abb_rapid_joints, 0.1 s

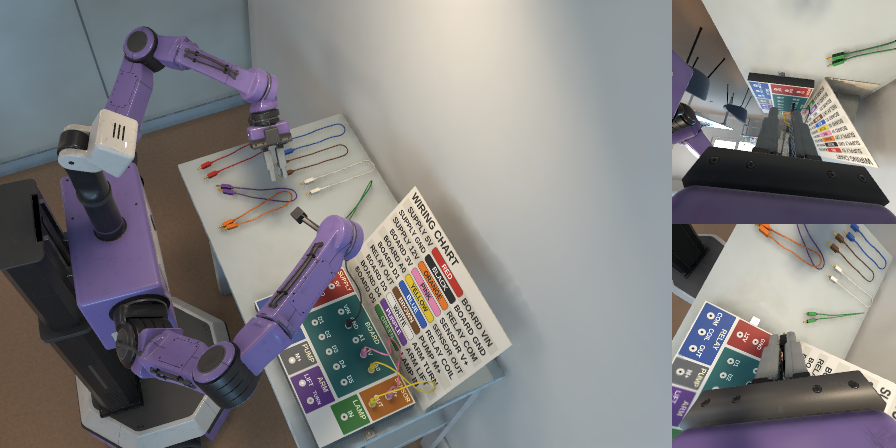R joints 147 43 49 97 -4 -88 104, 480 -136 205, -1 45 -89, 66 67 33, 10. L joints 132 55 70 110 -14 -72 -23, 441 75 216, 1 -71 -71, 100 1 1, 18. Torso joints 555. Base. Camera 206 -811 1454, 22 49 -84, 95 -32 6
T_ROB_R: MoveAbsJ [147.5,42.5,49.1,97.2,-4.2,-87.7,103.6], vmax, fine, tool0;
T_ROB_R: g_MoveTo 10.4;
T_ROB_L: MoveAbsJ [132.3,55.0,70.0,109.9,-13.8,-72.2,-23.3], vmax, fine, tool0;
T_ROB_L: g_MoveTo 18.4;
Set_torso [555.0];
Set_base [0.0,0.0,0.0];

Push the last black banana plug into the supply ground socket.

T_ROB_R: MoveAbsJ [150.4,35.5,44.3,102.5,-13.8,-92.7,105.2], vmax, fine, tool0;
T_ROB_R: g_MoveTo 0.4;
T_ROB_L: MoveAbsJ [133.2,56.8,69.7,111.1,-13.0,-74.0,-22.7], vmax, fine, tool0;
